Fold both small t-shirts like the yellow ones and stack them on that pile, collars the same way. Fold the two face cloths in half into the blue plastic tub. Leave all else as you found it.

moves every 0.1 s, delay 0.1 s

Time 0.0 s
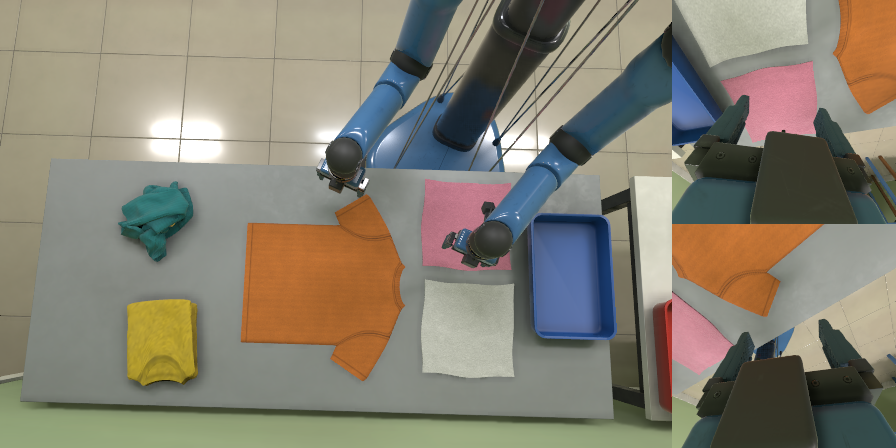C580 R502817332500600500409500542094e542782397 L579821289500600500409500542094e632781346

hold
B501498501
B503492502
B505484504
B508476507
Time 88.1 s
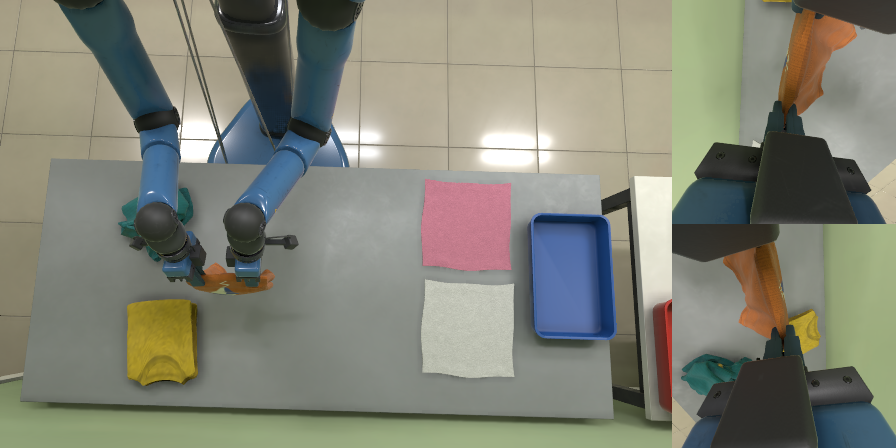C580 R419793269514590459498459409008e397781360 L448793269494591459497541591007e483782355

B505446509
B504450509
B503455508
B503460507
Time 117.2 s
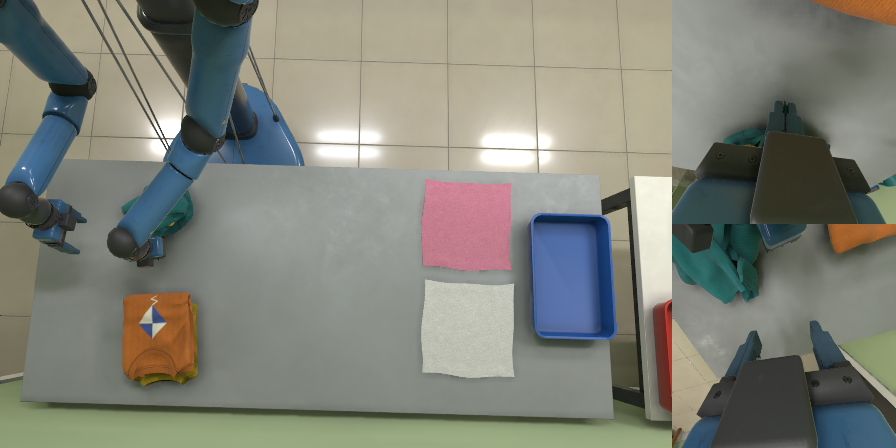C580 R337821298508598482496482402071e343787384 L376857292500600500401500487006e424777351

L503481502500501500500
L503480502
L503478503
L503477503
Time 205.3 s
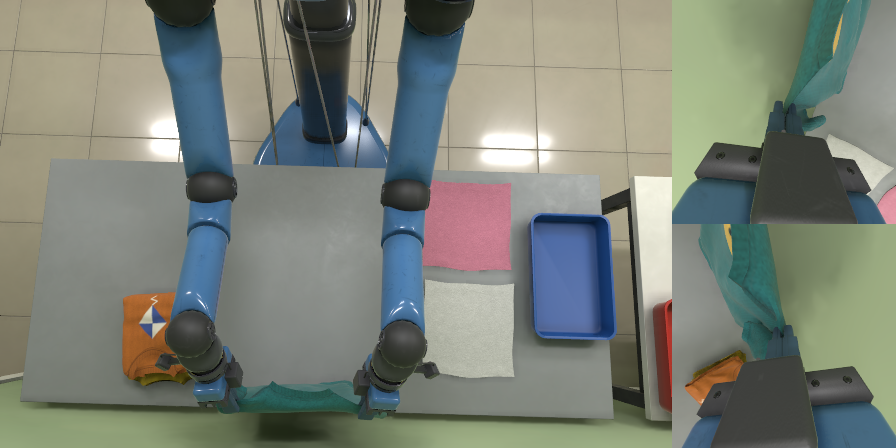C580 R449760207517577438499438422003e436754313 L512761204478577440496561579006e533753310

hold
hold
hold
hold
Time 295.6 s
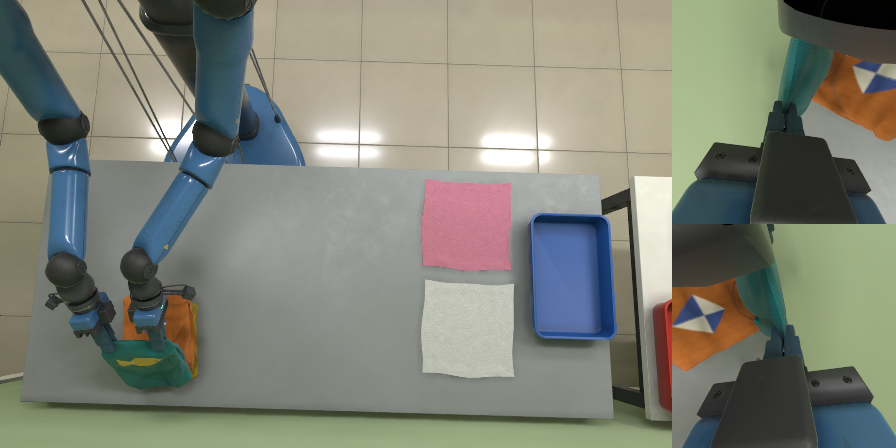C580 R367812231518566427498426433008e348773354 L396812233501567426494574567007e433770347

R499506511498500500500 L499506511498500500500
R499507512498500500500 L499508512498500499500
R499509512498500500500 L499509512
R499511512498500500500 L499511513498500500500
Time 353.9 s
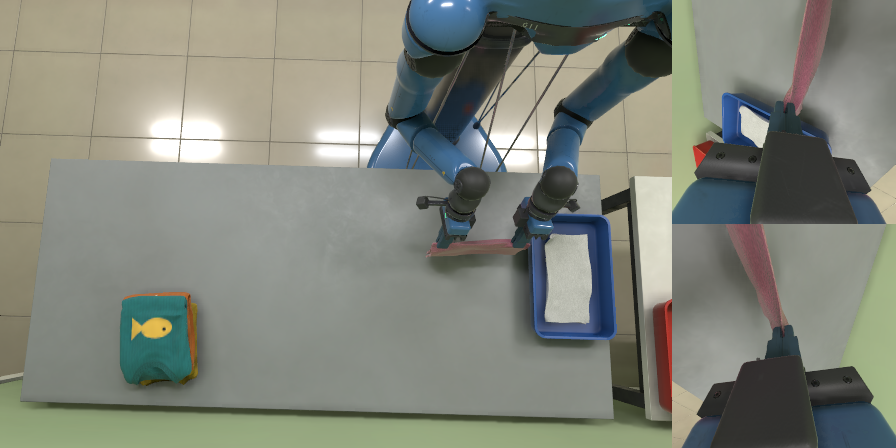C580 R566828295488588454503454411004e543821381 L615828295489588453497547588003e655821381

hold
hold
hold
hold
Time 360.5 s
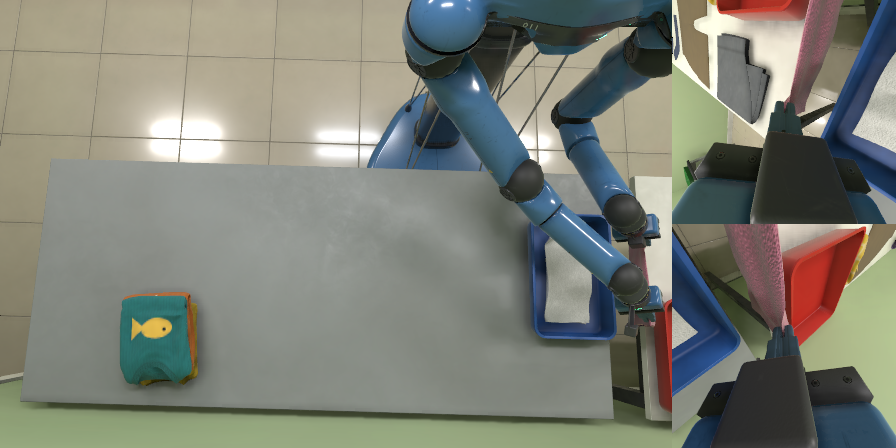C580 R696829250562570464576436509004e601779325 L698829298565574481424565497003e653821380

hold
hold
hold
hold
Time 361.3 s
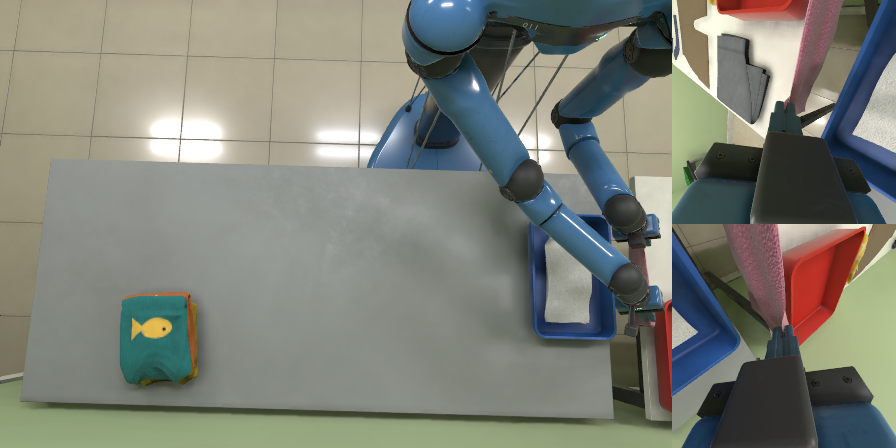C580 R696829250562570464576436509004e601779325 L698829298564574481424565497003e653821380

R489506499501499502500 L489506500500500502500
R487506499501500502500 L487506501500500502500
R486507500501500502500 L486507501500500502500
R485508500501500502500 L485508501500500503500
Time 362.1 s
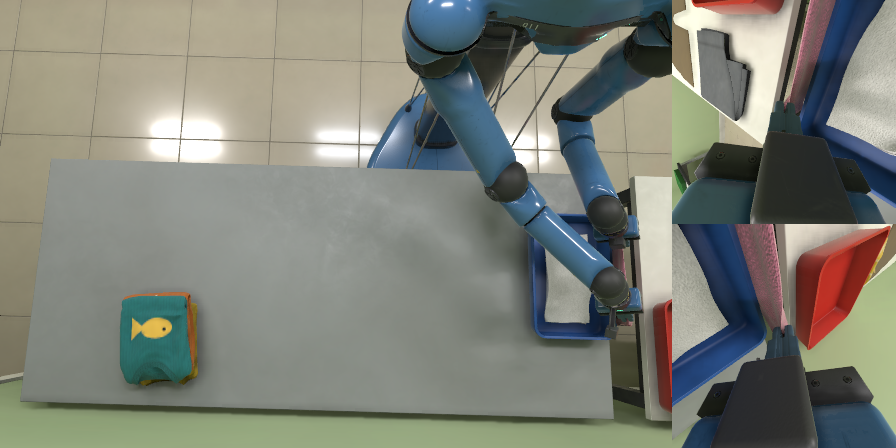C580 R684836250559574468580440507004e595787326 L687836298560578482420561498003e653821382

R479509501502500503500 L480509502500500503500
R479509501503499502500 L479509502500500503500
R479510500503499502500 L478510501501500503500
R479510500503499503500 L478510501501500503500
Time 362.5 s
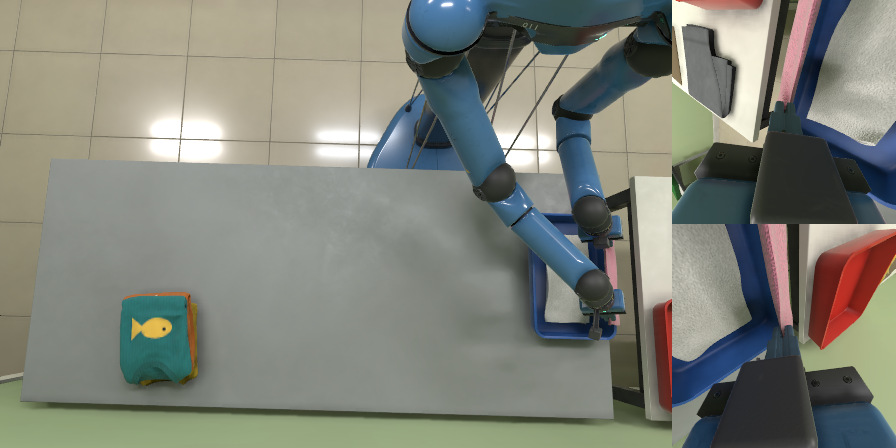C580 R675839250556578471582443505004e589792327 L677839299557580481418558498003e654821384

R478510500503499503500 L479510501501500503500
R479511501503499503500 L479511502501500503500
R479512501503500503500 L479511501501500503500
R480511501503500503500 L480511501501500503500
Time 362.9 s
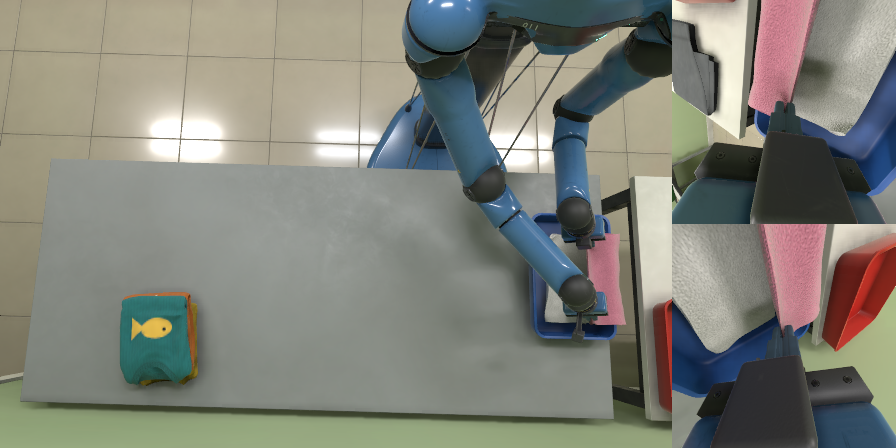C580 R666844251553581476584446504004e585795328 L668844299554582482416554499003e654821383

R482512501 L482512501502500503500
R483512500502500502500 L483512501
R484512500502500502500 L484512501501499502500
R484511501502499502500 L484511501
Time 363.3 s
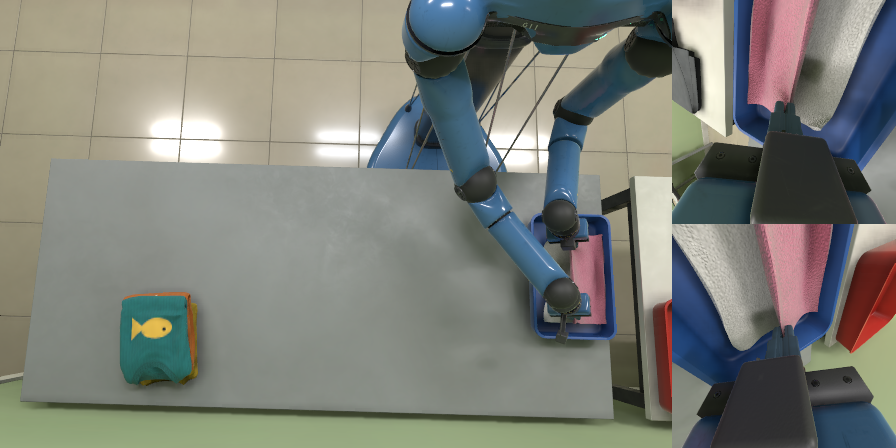C580 R657850251551584479586448501004e580798328 L659850299551584484414552500003e654821381

R485510501501500502500 L485509501501500502500
R486508500501500502500 L486508501501500503500
R486507500501500502500 L487507501501500503500
R487506500501500502500 L487506501501500502500
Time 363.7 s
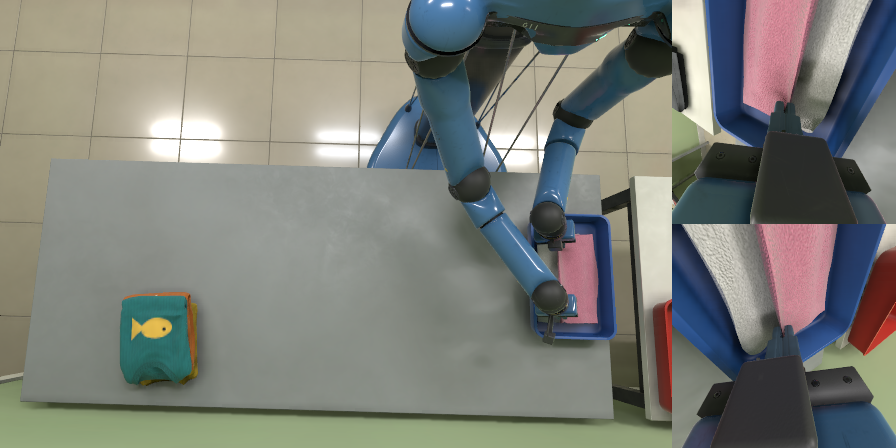C580 R651854251549585481587450501004e578800329 L653854300549586485413549500003e654821380

R489505500500500502500 L488505501501500502500
R491503500500500502500 L490504501501500502500
R494502501
hold
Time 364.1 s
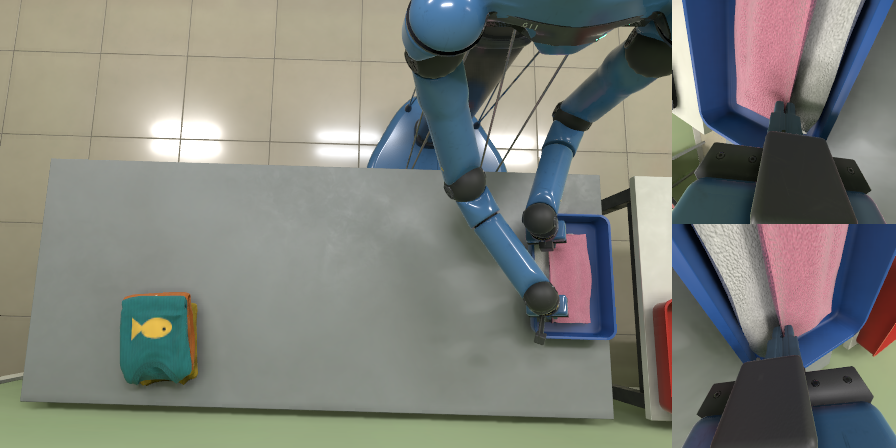C580 R646856251547586482588452501004e576801329 L648856300547587486412547501003e654821379

R500500500
hold
hold
R500501500501500501500 L499502500501500501500
R499502500502501502500 L499503500
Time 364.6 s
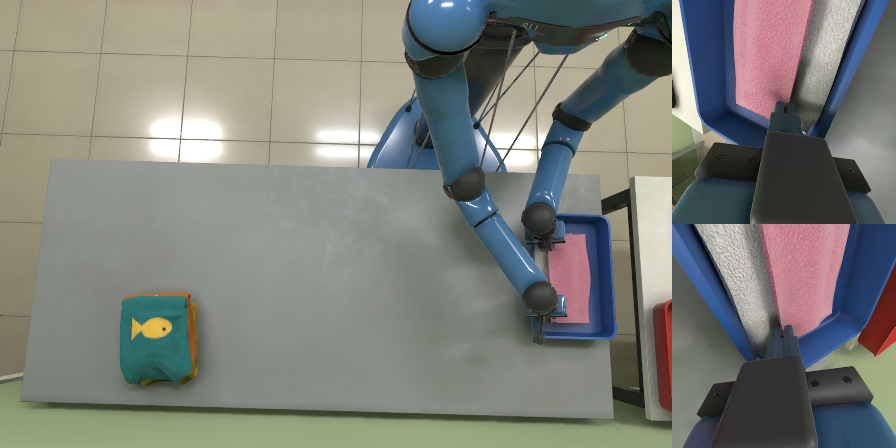C580 R645857252547587482588453501004e575801330 L648856300546587486412547501003e653821379

R499503500502501503500 L499503500501500502500
R500503500502500503500 L499504500501500503500
R500503500502499502500 L499504500501500503500
R500504500502499502500 L499504500
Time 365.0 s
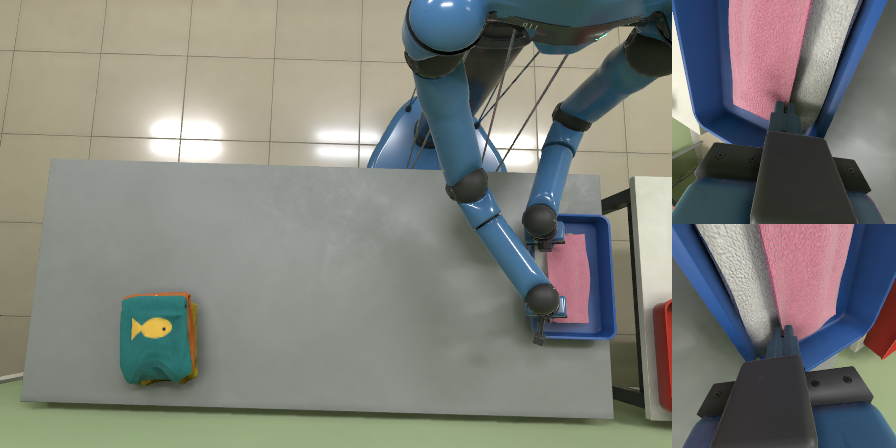C580 R645858252544589485590456499004e577800328 L647858300544589487411545502003e653821379

R500503500501500503500 L500504500501500502500
L500504500501500503500
L501503500
R501502500501500501500
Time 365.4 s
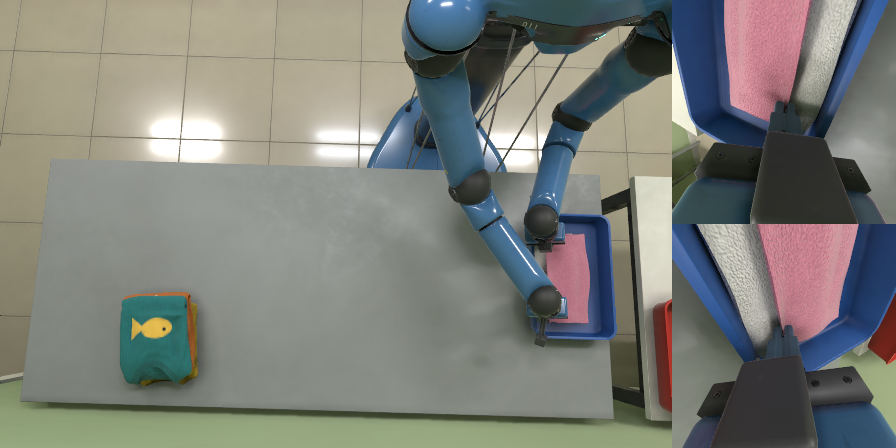C580 R645859252541590486591458498004e578798327 L647858300542590488410543502003e653821379

R502502500501500502500 L502503500
R503501499 L504503500500500502500
R504501499500501501500 L505503500
R504501499 L506503500501501501500
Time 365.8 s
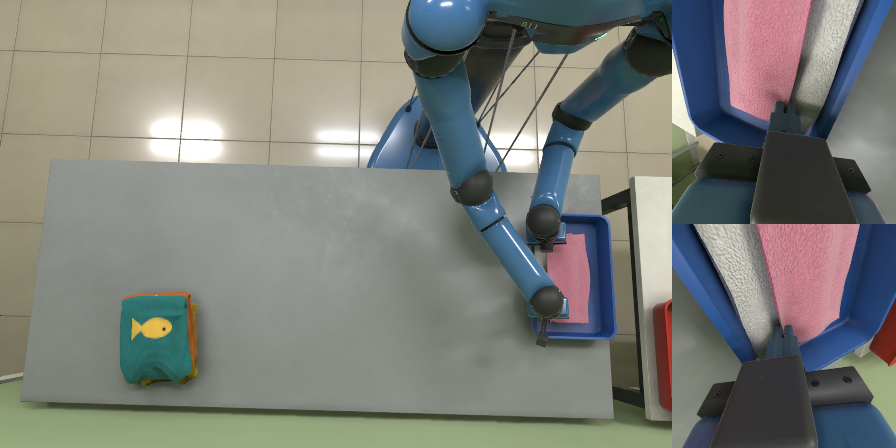C580 R646859252540591487591459498004e579797326 L648858300541591488409541502003e654821380

R505501499 L507503500
R505501499500501501500 L507502500
R505501499 L506502500500501500500
R504501499 L506503500
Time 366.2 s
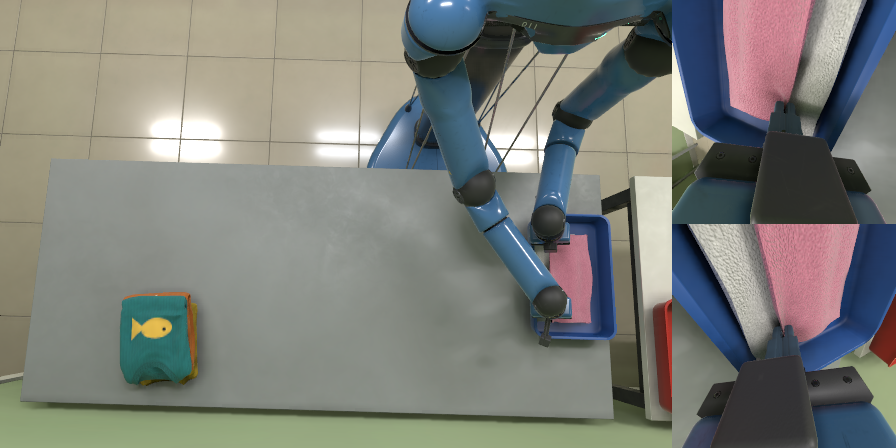C580 R647859252539591486592460497004e580796325 L650858300540591488409541503003e654821380

hold
R501501500
L502502501
hold
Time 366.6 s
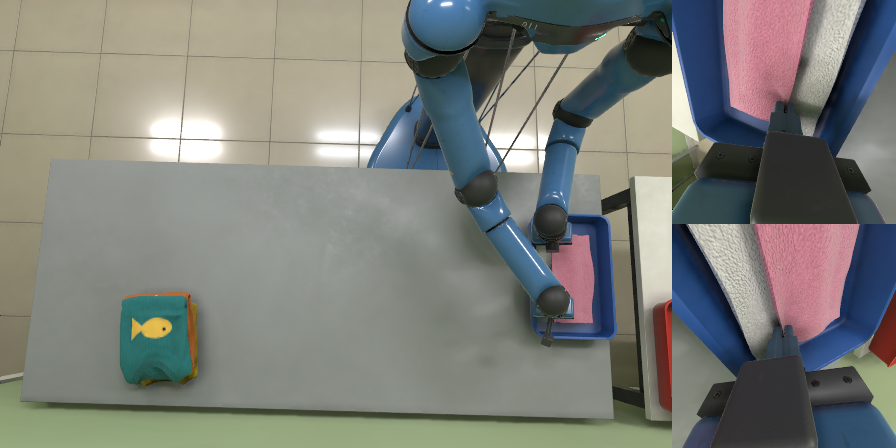C580 R648859252539591486592460497004e581796325 L651859299540591487409541503003e654821381

hold
R500500500500500499500 L501501501
R499498500500500497510 L501500501501499499510
R498498500499500497503 L500499501501499498503
R497497499499501498506 L499499501501500498506
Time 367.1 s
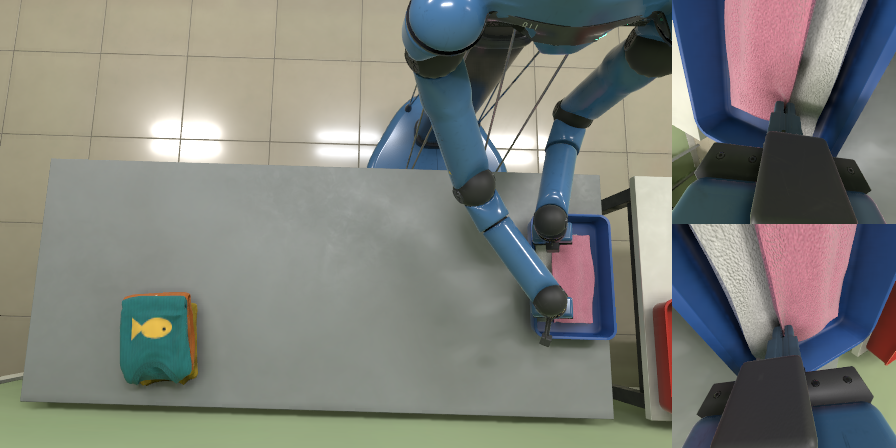C580 R648858252542590486590457497004e579797326 L651858300542590488409542503013e654821380

R497497499 L498498501500500498500
R497497500499500499500 L497497500500500498503
R497497501499500498510 L497497500
R496498500499500499512 L496498500500500499506
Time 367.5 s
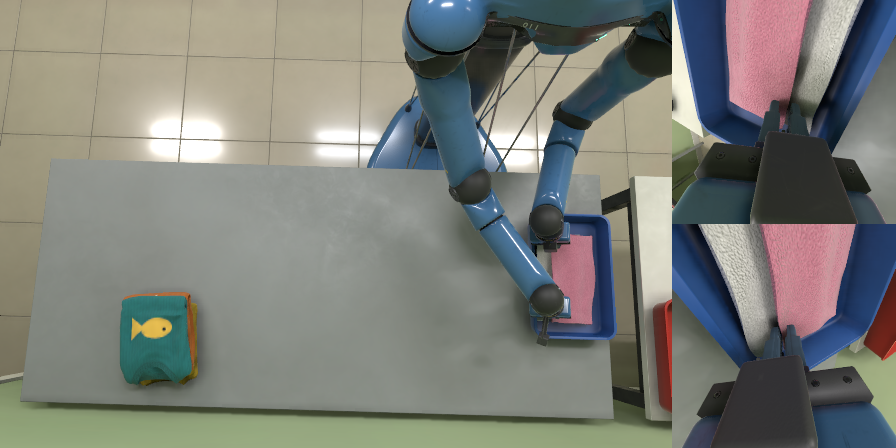C580 R647857252544589484589455497015e578799327 L650857300544589488410544503016e654821380

R496497500 L495497500
R495497501 L495496500499500500500
R495496501 L496495500
R495493500 L495494501498501500500
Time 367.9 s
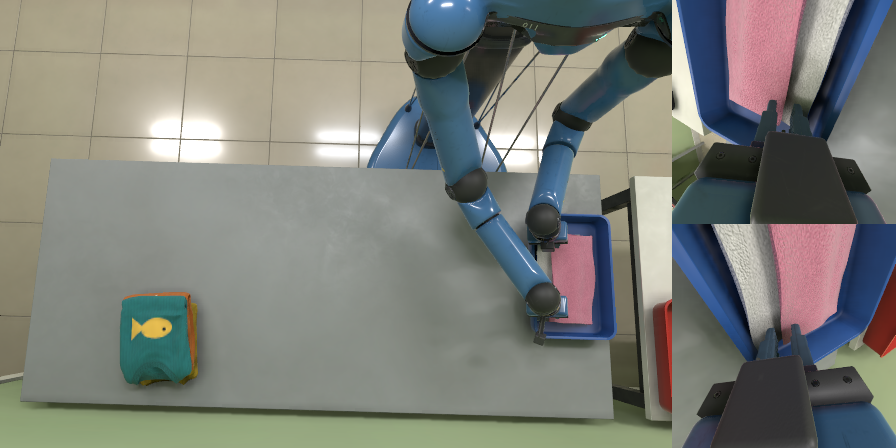C580 R645856252544588484589455497022e576800329 L648856300544589487411545503022e653821379

R495489500 L494490501497501501500
R494486500499501502503 L494486501496501503503
R493484500499501503500 L494484500495501503500
R493483501499501503505 L494483500495502503505
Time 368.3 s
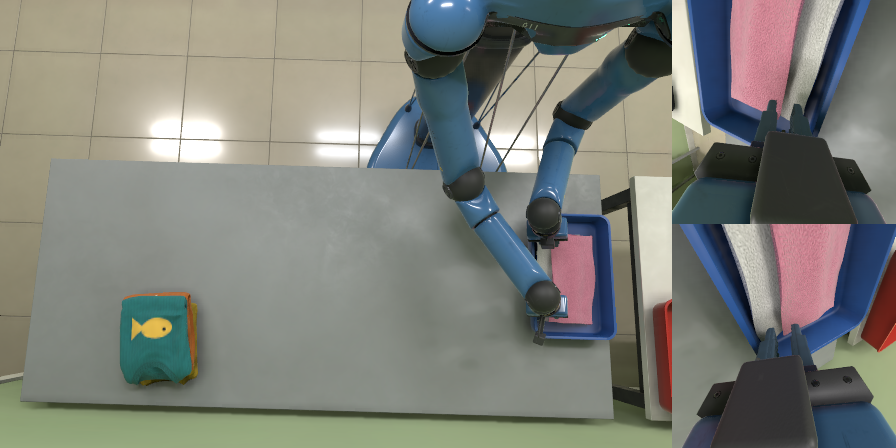C580 R642851252542589483590457497022e575801330 L645851300542589482410543502022e654821380

R491483501499502503500 L494483501496503503500
R490483502499502502504 L493483502496503502503
R488483502500503502500 L493483503496504502500
R487484502500504502503 L494484503496505502504
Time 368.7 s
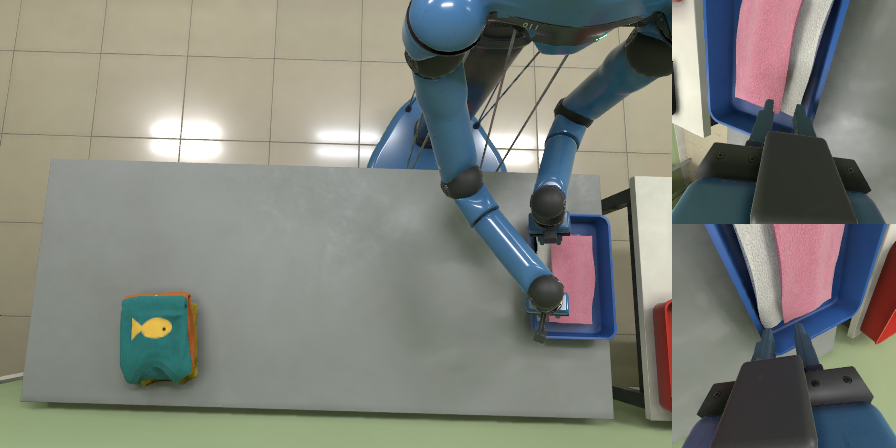C580 R638843252539590480591460495031e574803331 L643843301537589474408539503030e655821381

R487485502500504502500 L494485503497505502500
R488487502500504502500 L495487503497505502500
R492492501500503501500 L497492501
L499497500
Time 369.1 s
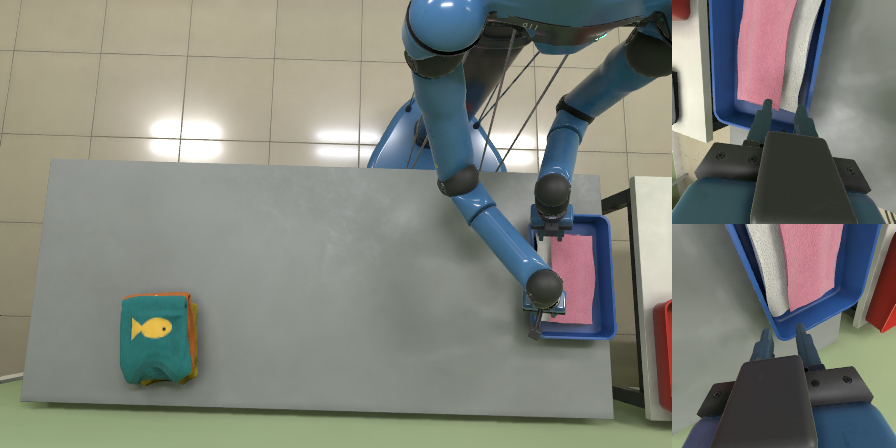C580 R633837253535591478592462489034e572804332 L640837302532589467407537508034e656821384

hold
hold
R493498501501503500503 L497499502500504500503
R485496502501506500506 L494497504500507499506
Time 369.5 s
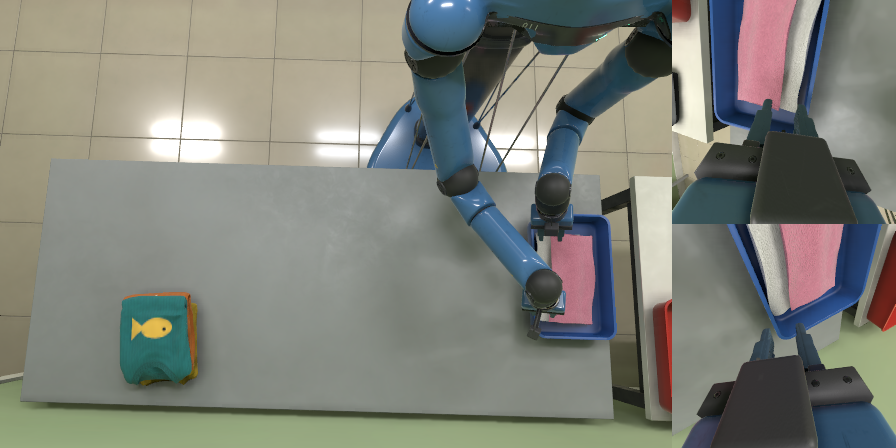C580 R632837253535591478592462488034e572804332 L640837302532589467407537509034e656821383

R480495503501507500500 L493495504501508499500
R478495503502507499510 L493495504501508500510
R476495503502508499500 L492495504500509500500
R474495504502509499505 L492495504500509499505
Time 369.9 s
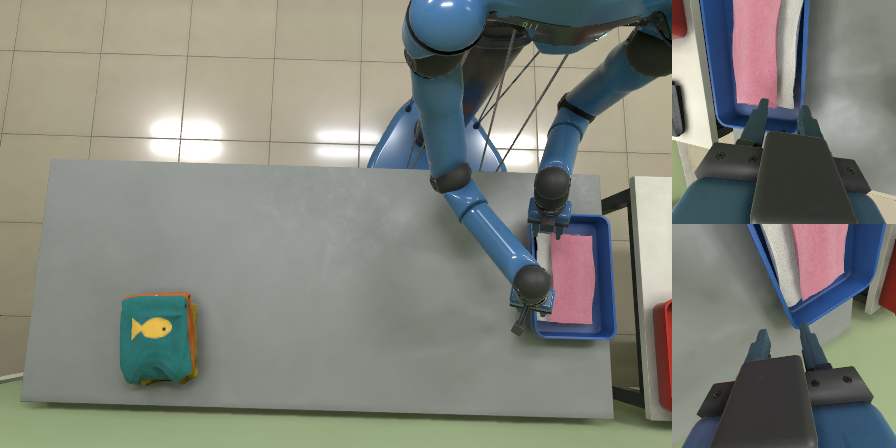C580 R623835254533591476590462477044e569807335 L637835304528589464410537521044e657821385

R471494504502510499500 L492494504501510499500
R469494506502511499505 L491494504501511499505
R468495507502512499500 L490494504500511499500
R466495507501512498506 L490495503500512499506
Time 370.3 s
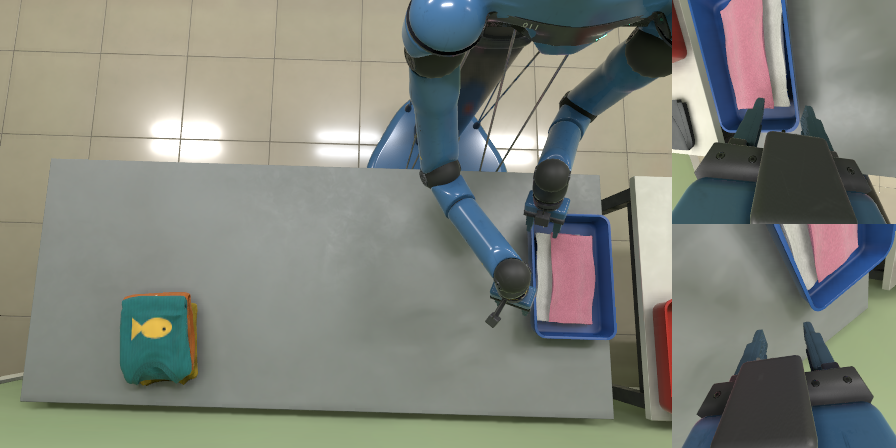C580 R610832257531591473584461462054e563810338 L633832305523589460415538535054e658821385

R464495509501512498500 L490495503501513498500
R463495510502513498507 L490495502501514498507
R462495511502514498500 L490495501501514498500
R460495513502515498509 L490495500501514498509
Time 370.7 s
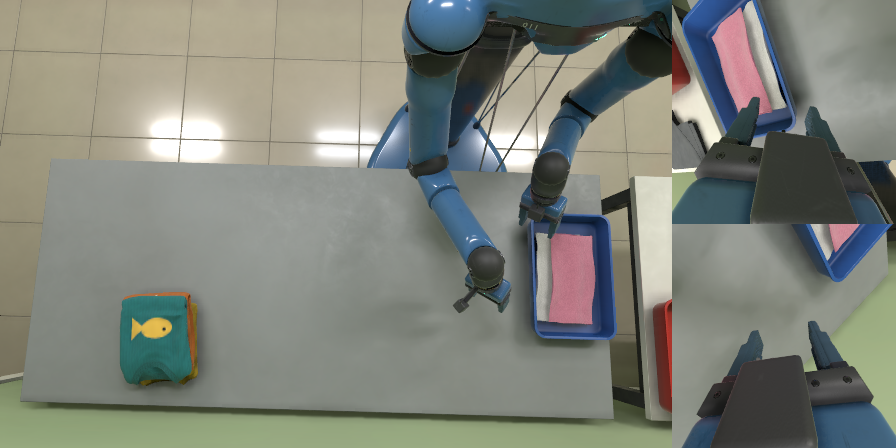C580 R591829262528591469572459443067e555815346 L628830306517589457427541554067e659820386

R459496515501516497500 L489495498501515497500
R459496516501516497509 L489496497501516496509
R459496517501516497500 L489496496501516496500
R460497519500516497507 L489496495501516496507
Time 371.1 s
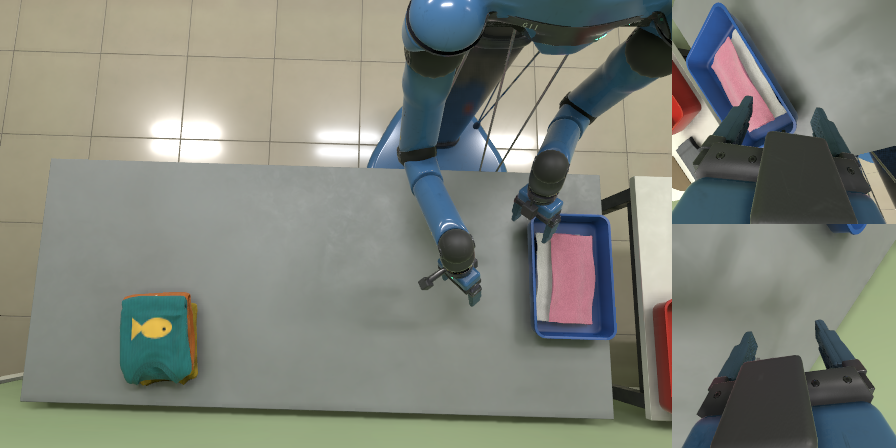C580 R575828268524590465556457429085e550818353 L624828305511589455442543569085e658821385

R462497520500516497500 L489497495501515496500
R464497520500515497500 L488497494500514496500
R467497519499514498500 L488497493499514496500
R470498519499513498500 L489497493499513497500
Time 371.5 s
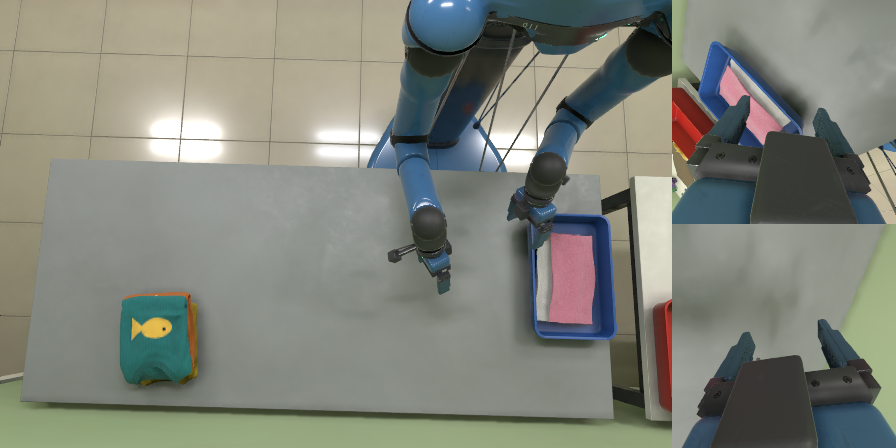C580 R558826277520589459535454418092e546820365 L618827303507588453462545581092e656821382

R473498518499512498500 L490497493499512497500
R476498517499511499500 L490498493499511497500
R479498516499511499500 L490499494499509498500
R481499515499510499500 L491498494499509499500
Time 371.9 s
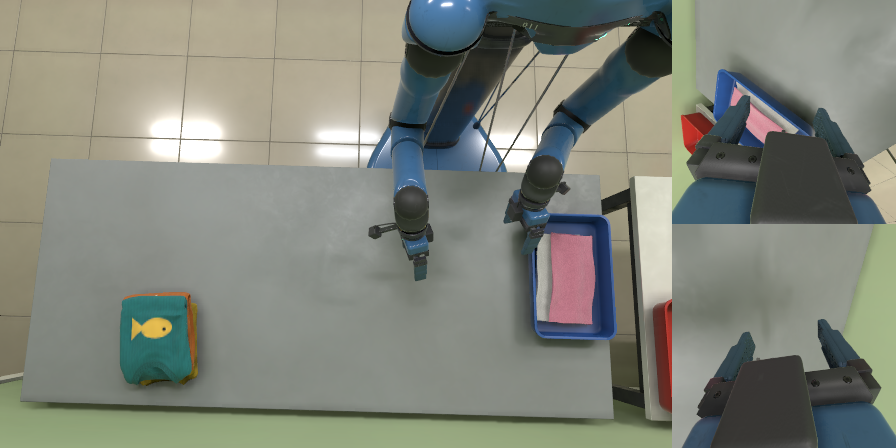C580 R547825285515588454519452414092e545821375 L614826300502587451479548585092e654821379

R483499515499508499500 L492498494499508499500
R485499513499508499500 L493498495498507498500
R487499512499507499500 L493499496498507499500
R488499511499506500500 L493499496499506499500
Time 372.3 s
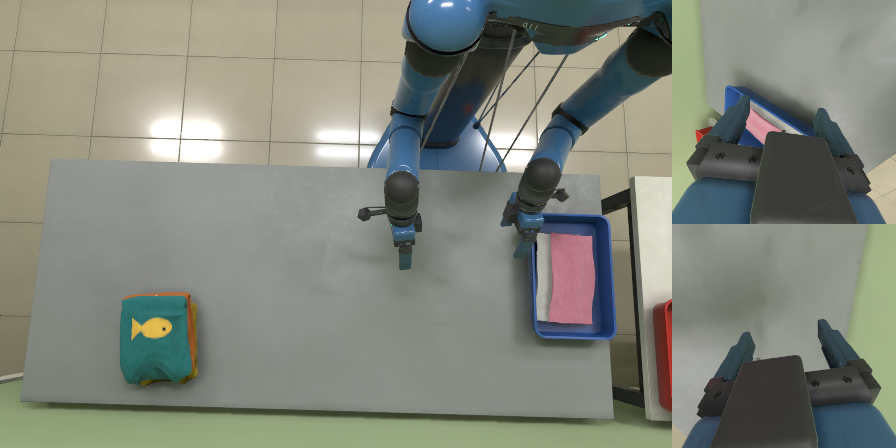C580 R540825291510586451506450414092e546821383 L610825297498586450491550586092e652821377

R490499510499505500500 L495499496499505499500
R492500508499504500500 L495499497499504500500
R496499504499503500500 L497500498499503500500
hold
